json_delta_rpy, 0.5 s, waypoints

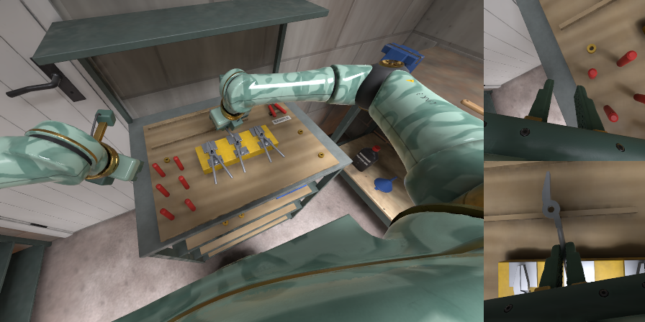R 562 -119 84, 45 11 -88, 22 -97 0, 7. L 473 168 121, 50 3 -87, -51 -80 -32, 30. Base. Camera 156 -26 483, 52 -20 -83, -36 -93 0

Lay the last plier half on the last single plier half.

{"right": {"position": {"x": -107.6, "y": -35.3, "z": 3.8}, "rotation": {"roll": -0.2, "pitch": 0.5, "yaw": 0.0}, "grip": 0.00}, "left": {"position": {"x": -0.1, "y": 0.2, "z": 0.0}}}
